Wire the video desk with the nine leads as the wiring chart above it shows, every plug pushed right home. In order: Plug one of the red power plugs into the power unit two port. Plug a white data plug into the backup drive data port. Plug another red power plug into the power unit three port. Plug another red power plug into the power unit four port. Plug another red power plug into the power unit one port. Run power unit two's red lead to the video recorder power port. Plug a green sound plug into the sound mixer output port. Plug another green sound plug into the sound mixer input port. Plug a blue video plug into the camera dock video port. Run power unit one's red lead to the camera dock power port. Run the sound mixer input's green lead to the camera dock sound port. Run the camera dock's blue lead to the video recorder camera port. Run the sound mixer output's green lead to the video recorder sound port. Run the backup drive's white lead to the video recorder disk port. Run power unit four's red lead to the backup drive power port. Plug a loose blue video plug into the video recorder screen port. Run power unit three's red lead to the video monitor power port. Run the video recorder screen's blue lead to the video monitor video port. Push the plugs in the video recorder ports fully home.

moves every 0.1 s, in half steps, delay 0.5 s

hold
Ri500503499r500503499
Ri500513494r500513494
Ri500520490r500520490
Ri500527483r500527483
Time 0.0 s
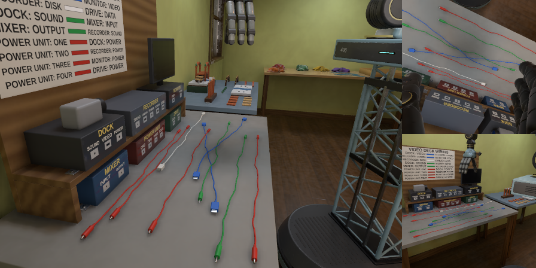C521 R530500480501600500512500401152t500408676i530590678m500590678r470590678e617358503

Ri500521485r500521485
Ri500514489r500514489
Ri500507494r500507494
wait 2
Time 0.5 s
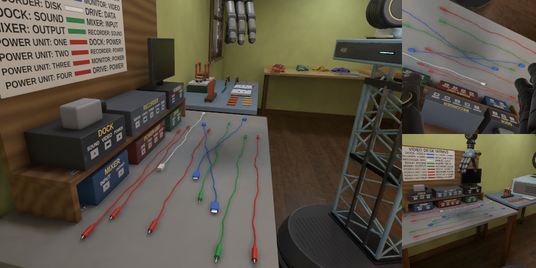C521 R530500480501600500512500401152t500407676i530610668m500590678r470610668e617358503

R500504500t500504500m500497500
R500508500t500507500m500493500
R499514502502500501500t500510500m500490500
R497518501503500502500t500510499m500490499
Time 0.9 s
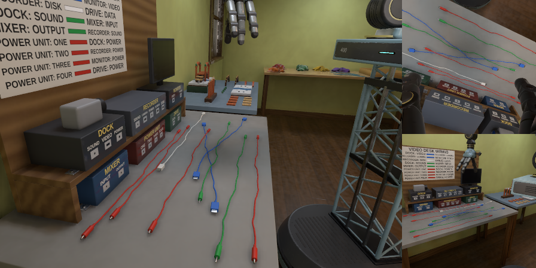C521 R530500480501600500512500401152t500407676i530624657m500590678r470624657e617358503

R496524502504500505500t500509499m500490499
R494526503504502505500t500508500m500490500
R490528506504502505500t500507500m500490500
R483530509506502506500t500506500m500489500
R480532511505502507500t500507500m500489500
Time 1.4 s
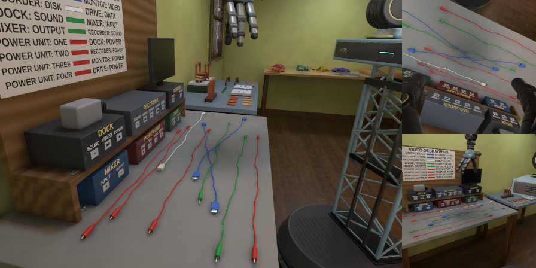C521 R530501480500600501512500401145t500415676i530625657m500583679r470625657e616358503

R477530512504502509500t500507500m500489500
R476528514504500509500t500508499m500489500
R474526513504500509500t500509500m500489500
R474526513504502509500t500509500m500489498
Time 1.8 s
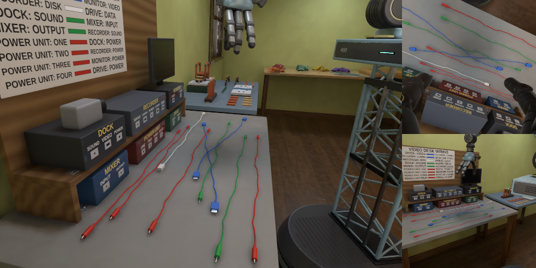C521 R528508482497600504511504401119t500426676i530625657m500568678r470625657e611361501

R474524513503502511500t500509500m500489492
R475524516503502511500t500509500m500489487
R475526516501502510500t500509500m500490485
R475526516500502512500t500509499m500490490
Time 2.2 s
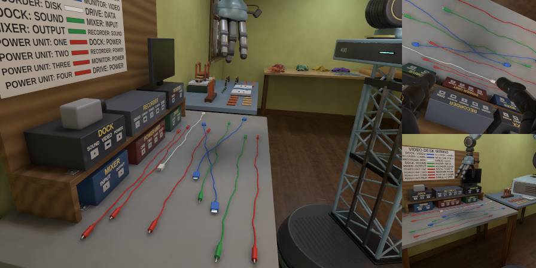C521 R523514484492599507510508401097t500434676i530625657m500554678r470625657e606363500

R476528514499502513500t500510495m500490495
R479530513499502513500t500511490m500490499
R479530513499502513500t500511486m500490500
R479532513499502513500t500510486m500489500
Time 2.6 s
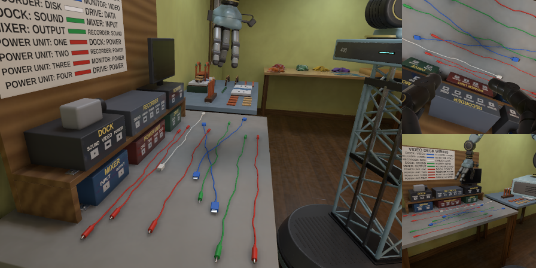C521 R517520487485598510508511401072t500444676i530625657m500539667r470625657e602366498

R481532512498502512500t500509491m500495500
R481532512496502511500t500508496m500494500
R479530513497502510500t500506500m500496500
R479530513497502510500t500506501
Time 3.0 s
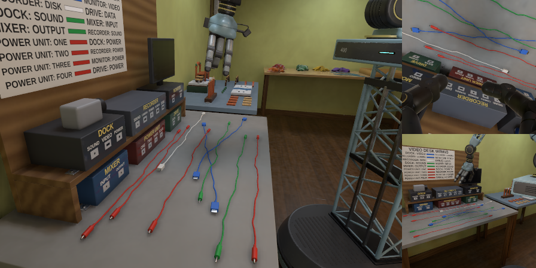C521 R512526490477597510505511401046t500457669i530625657m500526660r470625657e598369496

R477530512495502509500t500506501
R478530515495502509500t500508500m500499500
R475528516496500507500
R474528513496500507500t500505500
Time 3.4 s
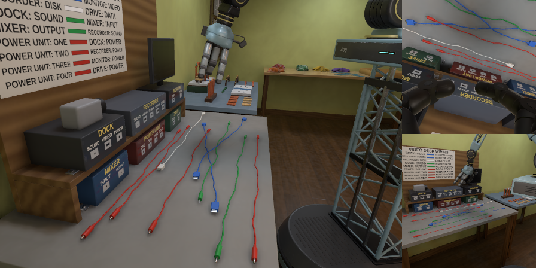C521 R508532493470595508503510400028t500468657i530625657m500519660r470625657e595371494

R473526515494502506500t500505500
R475526516495502504500t500505500
R472524516495500504500t500501498i500499501m500497498r500499501
R473526515495500504500t500504497i500494505m500492496r500494505
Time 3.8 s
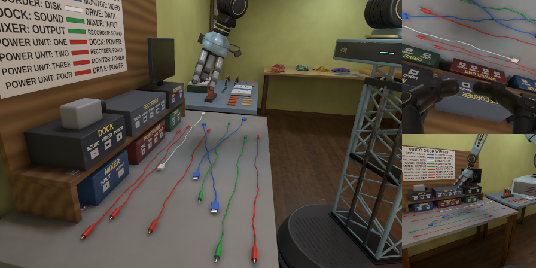C521 R502539496464593506500506400016t500476659i530625657m500515660r470625657e588377493

R470524515t500501499i500500501m500499499r500500501
R470524515496500502500t500501501i500502499m500503502r500502499
R473524515495500504500t500500501
R472524516495502504500
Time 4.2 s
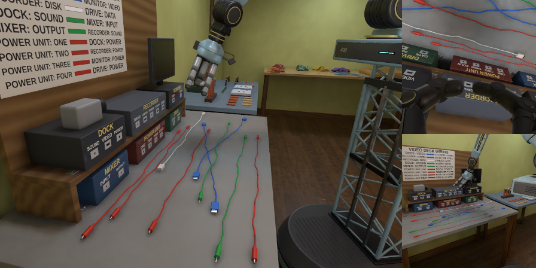C521 R496545499461592503499503400011t500481659i530625657m500515660r470625657e582382497

R471524514495500501500m500501500
R470524515495500501500i500502498r500502498
R474526517495500501500
R473526515495500504500
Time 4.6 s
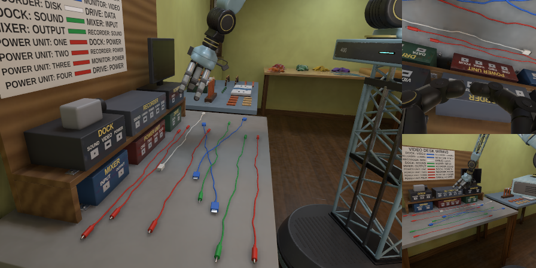C521 R491549502460592501499501400007t500482657i530624658m500513659r470624658e578386501

R471524514495500504500
R473526515495500501500
R475526516495502501500
R476530514494502503500
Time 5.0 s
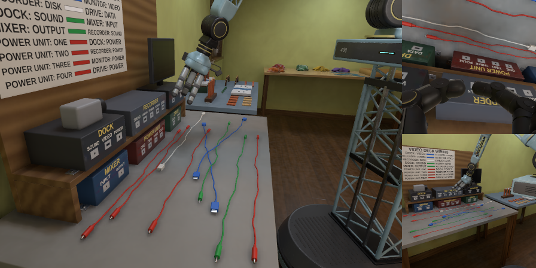C521 R484555506458591498499497400009t500482658i530623659m500515660r470623659e572394511

R476530509494500503500
R479530513495500501500
R480528511494500503500
R487522506
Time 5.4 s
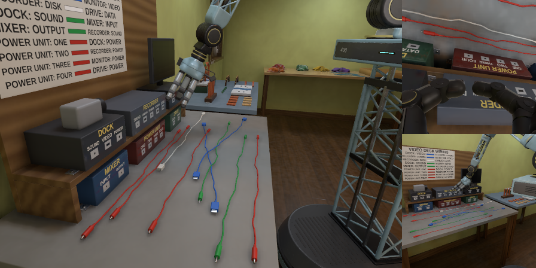C521 R478561508457590495498493400009t500482658i530623658m500515660r470623659e568401518

R495510501497500501500
hold
hold
R500502500
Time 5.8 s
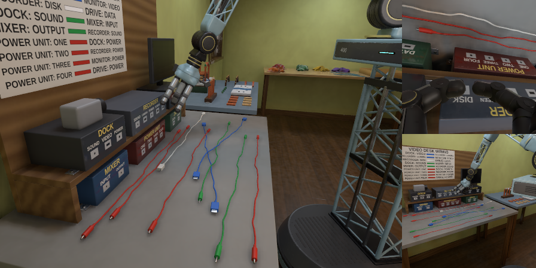C521 R473567511456589491498489401009t500482658i530623659m500515660r470623659e565409526

R497512501497500501500
R495520504496500502500
R495522504496500502500
R497518501497500501500
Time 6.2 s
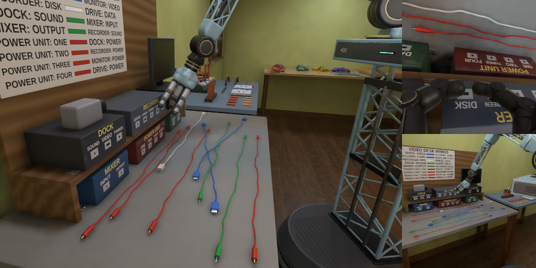C521 R472569511455589490498487401009t500482658i530623659m500515660r470623659e565410528

R498508499497500501500
hold
hold
hold
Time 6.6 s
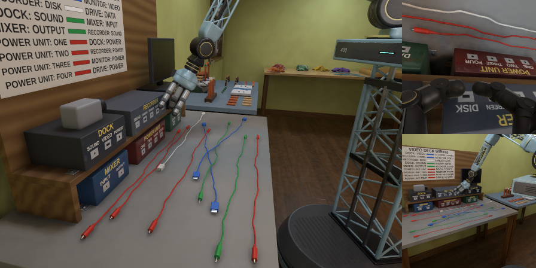C521 R472572512455588488498486401009t500482658i530623659m500515660r470623659e564414530

R501502498
R500510500e499508495
R500524500e499522497
R500538500e498538499
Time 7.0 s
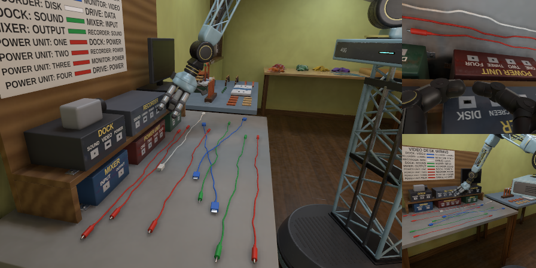C521 R471574512454588487498484401009t500482658i530623659m500515660r470623659e563415532

R502550501e497546498
R500548500e497546498
R500542500e499542497
R500538500e501540498
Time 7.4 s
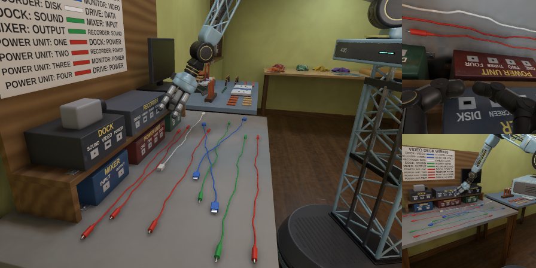C521 R471575512454588487498484401009t500482658i530623659m500515660r470623659e563416531

R502542501e500542500
R500540500e500540500
R500540500e500540500
R500536500e502538501
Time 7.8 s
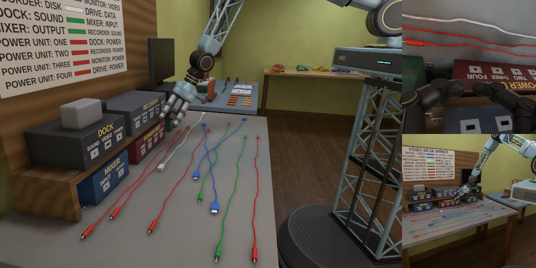C521 R471585512454588487498484401009t500482658i530623659m500515660r470623659e562425531

R500526500e506530501
R500510500e506514501
Re502504501
hold
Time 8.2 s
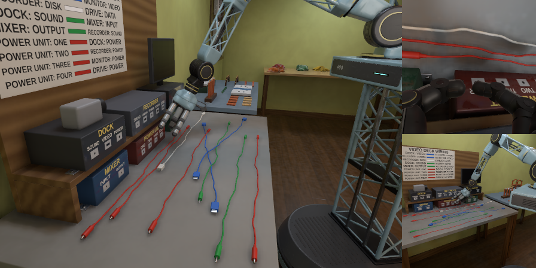C521 R471593512454588487498484401009t500482658i530623659m500515660r470623659e562434531

hold
hold
R496520502
R495536501
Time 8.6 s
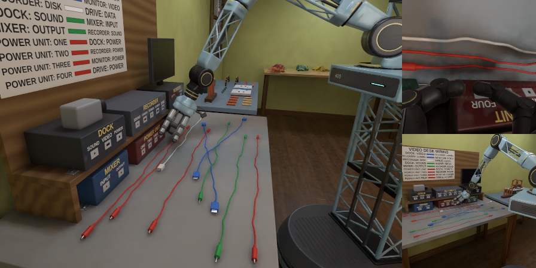C521 R471599512454588487498484401009t500482658i530623659m500515660r470623659e563440531

R508538498
R526522494
R546510492
R555504488
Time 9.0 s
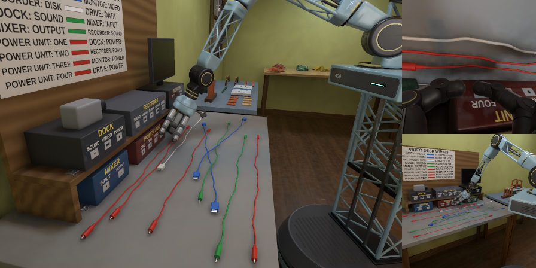C521 R471599512454588487498484401009t500482658i530623659m500515660r470623659e563441531

R561504486
R561504486
R561504486t500500501
R561504486
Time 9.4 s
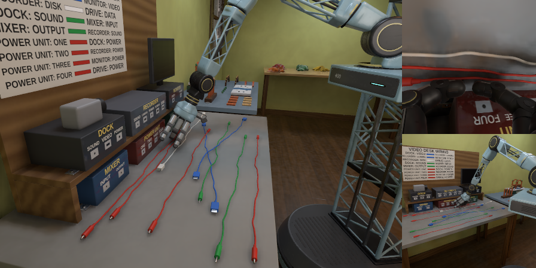C521 R474605511454588487498484401009t500483658i530623659m500515660r470623659e560442526

R563504487
R558496487t500499501
R534472492
R508450498t500499501
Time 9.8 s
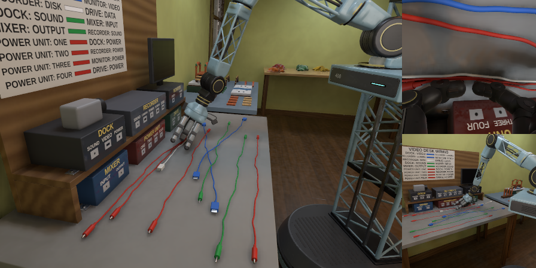C521 R486605509454588487498484401009t500483657i530623659m500515660r470623659e561436515

R497458501
hold
Rt500500499
hold
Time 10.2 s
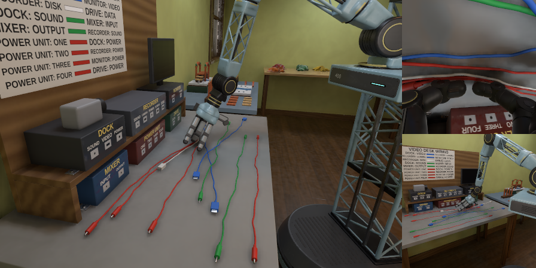C521 R498604506454588487498485401009t500483658i530623659m500515660r470623659e563431508

R501496503
R500480504504500498500
R500464509509500492500
R498462531515498486500
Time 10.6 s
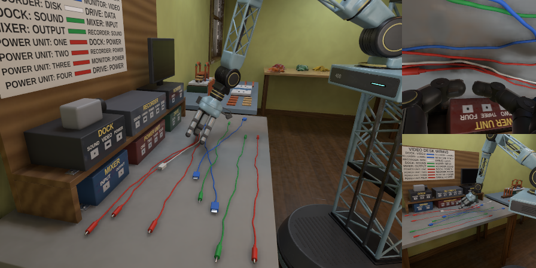C521 R498598506454588487498485401009t500483658i530623659m500515660r470623659e566427509

R495474557521496480500
R493496581521496475500
R493510586518496476500
R493506581508496486500e511524598
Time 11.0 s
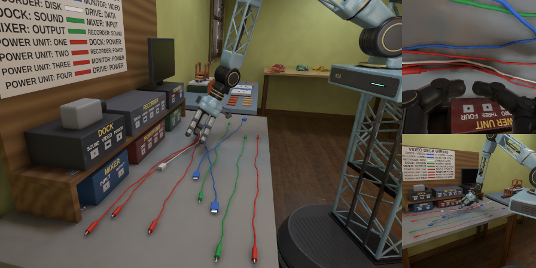C521 R498596507455588488498485401009t500483657i530623659m500515660r470623659e567425510

R493494569495496497500e525516602
R493486565488496505500e536512610
R493496565485496505500e539522617
R493510565483498509500e539538621
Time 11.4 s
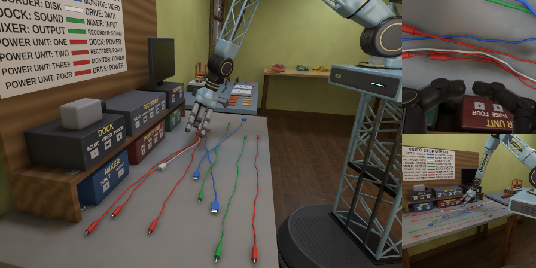C521 R497592520469595501499500400009t500483657i530623659m500515660r470623659e571423525

R492520562482498511500e541550622
R496530548483498509500e531556603
R497544526487500506500e516558576
R499536506493500505500e506542542
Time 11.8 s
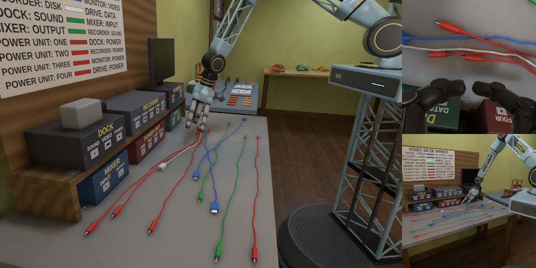C521 R496591534471596497503498400009t500483657i530623659m500515660r470623659e578427546

R502516501
hold
R500500500
hold
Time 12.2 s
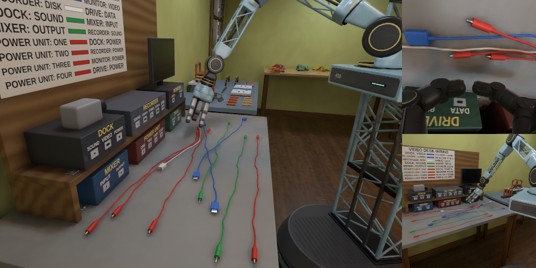C521 R495594545467593487504488401009t500483657i530623659m500515660r470623659e583435563

hold
R501516498
R503532495500502500500
R513534494500506500500
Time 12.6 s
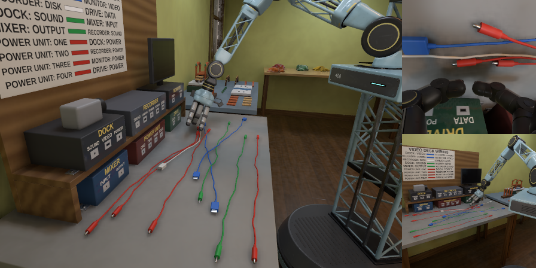C521 R495599546465592484505484401009t500483657i530623659m500515660r470623659e584440569

R527520493500510500500
R543506490500512500500
R545496489500514500500
R527470493500510500500
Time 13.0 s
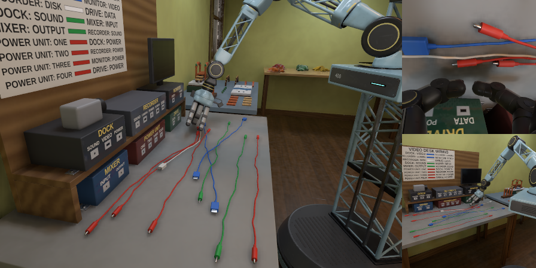C521 R495600546465592484505484401009t500483657i530623659m500515660r470623659e583441569

R507452500
R496460502
R497486501
hold
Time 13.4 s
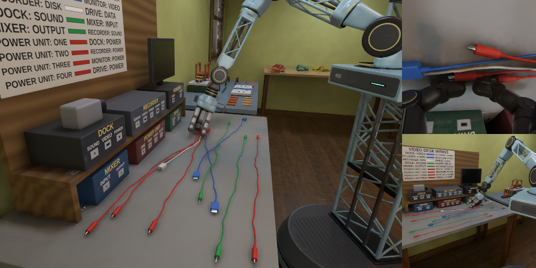C521 R501605544464592486497484401009t500483657i530623659m500515660r470623659e580438562

hold
hold
R499482497500504496500
R499468495500510491500t500498500m500502500
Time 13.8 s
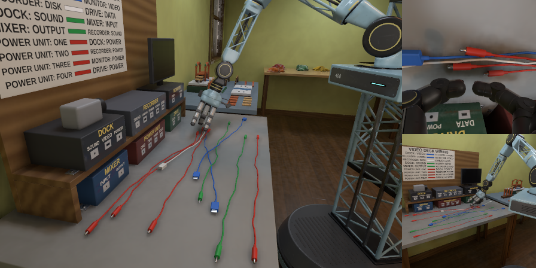C521 R503598544463592488494484401009t500483657i530623659m500515660r470623659e583432561

R500472484499516486500t500494500m500506500
R501492473498522483500t500491500m500509500
R509508468497530485500t500489501m500510500
R515512465499534490500
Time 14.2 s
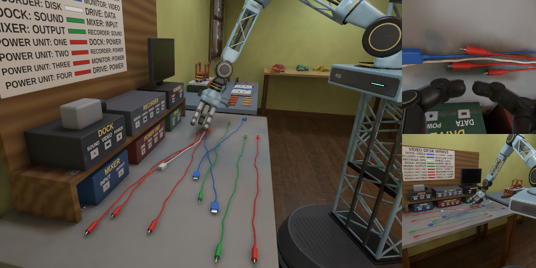C521 R503598543464592487494484401009t500483657i530623659m500515660r470623659e583431560

R521510468502534497500t500495500m500504500
R516506472503534499500
R511502476503536502500
R505496480505536503500
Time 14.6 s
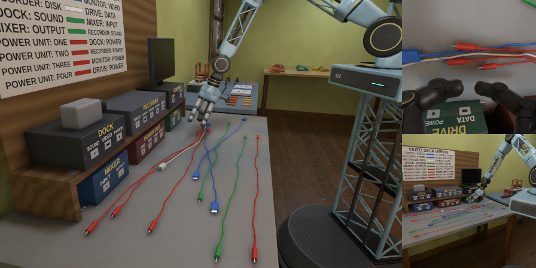C521 R503594540472595491479484404022t500477657i530623659m500522660r470623659e579427550

R499494481507534504500
R494492483509534505500
R488492484509532505500
R484490484509532505500
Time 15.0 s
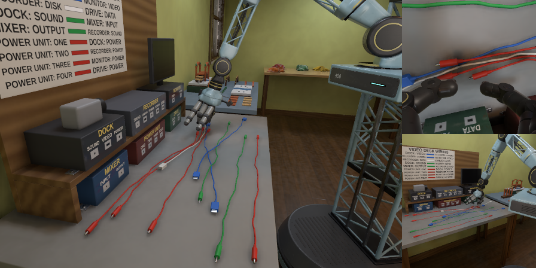C521 R507596534472596498454485412033t500471657i530623659m500527660r470623659e573423531

R483492486510530506500
R482496487510530506500
R482500487510528506500
R481508489513528505500
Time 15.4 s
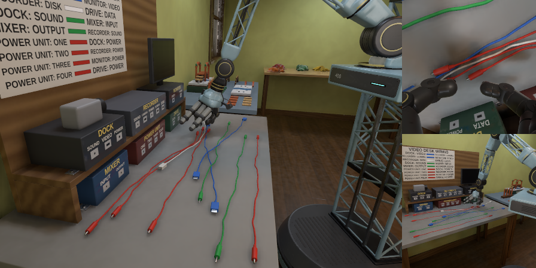C521 R506594530470595509434486426034t500470658i530623659m500527660r470623659e569422509

R483514490513526505500
R489528491511520504500
R494534499510512503500
R497524501
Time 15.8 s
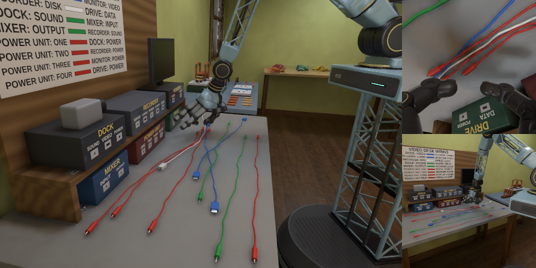C521 R503593528470593521419487442034t500470658i530623659m500527660r470623659e567425486

hold
R500498500502500501500
hold
hold
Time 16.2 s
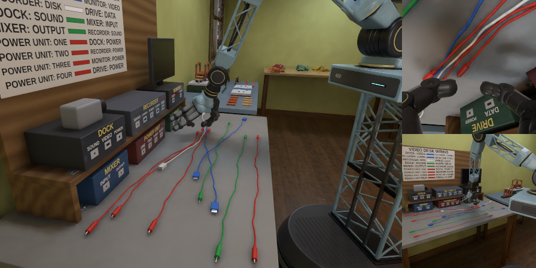C521 R499597527471590533411487456034t500470658i530623659m500527660r470623659e565435466

R499518502t500504500i500502498m500498500r500502498
R498532503500498500500t500506500m500495500
R496538502
R497530501t500501500i500502498m500497499r500502498
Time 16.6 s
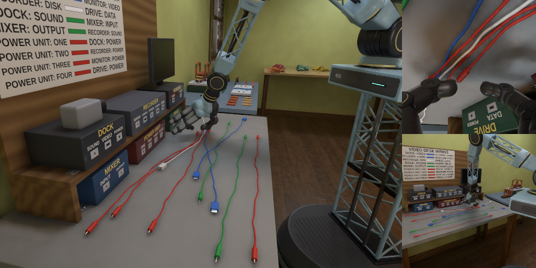C521 R499598527471589535411488457034t500470658i530623659m500527660r470623659e564437463

R500518500t500507497i500499501m500488494r500499501
R498518499t500497501i500502498m500497500r500502498
R499518497i500503497m500497502r500503497
R498516496m500499503
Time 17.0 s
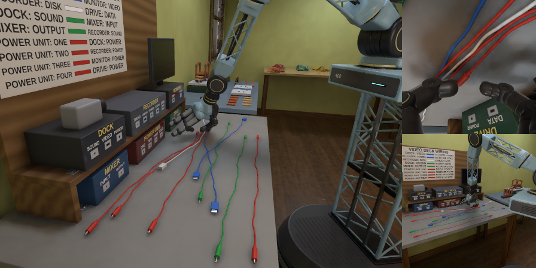C521 R499602527471589535411488456029t500473658i530623659m500525660r470623659e563440464

Rm500496501
Rm500495500
Rm500495500
Rm500495500
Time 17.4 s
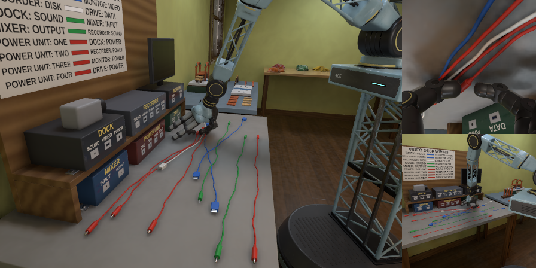C521 R499605528472589536411489456018t500476655i530622660m500517658r470622660e561443463

Rm500495500
Rm500495500
Rt500503502i500503497m500495497r500503497
Rt500504502i500501499r500501499
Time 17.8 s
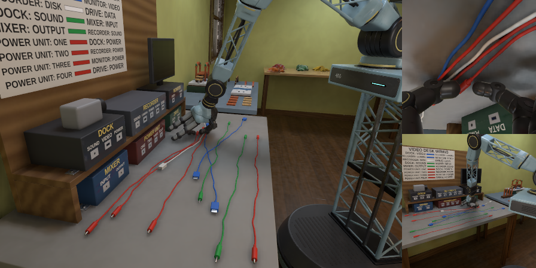C521 R498605528472589536411490456015t500475655i530621660m500514660r470621660e561443463

Rm500496498
R498516496i500501499r500501499
Rt500503502i500501499m500496499r500501499
Rt500504502i500501499m500495498r500501499
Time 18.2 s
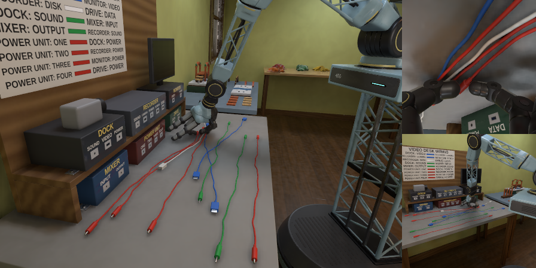C521 R498605527472589536411490456011t500475654i530621660m500509660r470621660e561443463

Rt500504501i500501499m500494497r500501499
Rt500505501i500501499m500493497r500501499
Ri500501499m500492496
R498516496t500506500
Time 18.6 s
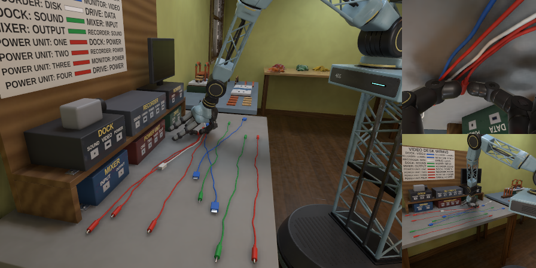C521 R499605528472589536411490456006t500477655i530619662m500507659r470619662e561443464

R498510496t500507500i500501499m500491495r500502498
R498504496
R498500496t500508499m500489494r500502498
R498494496
